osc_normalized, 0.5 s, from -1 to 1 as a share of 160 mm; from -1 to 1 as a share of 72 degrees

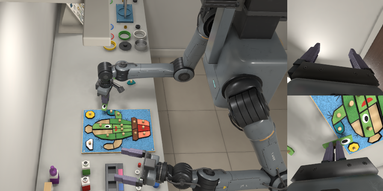R 478 -262 73, 0 -1 -100, 37 93 -1, 11. L 428 296 399, 97 -26 -3, 26 97 0, 94. Base. Camera 486 907 1470, -11 -65 -75, -99 8 8

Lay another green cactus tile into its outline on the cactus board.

[0.053, 0.372, -0.002, 0.001, 0.001, 0.537, 1.00, 0.000, 0.000, 0.000, 0.000, 0.000, 0.000, -1.00, 0.000, 0.000, 0.000]
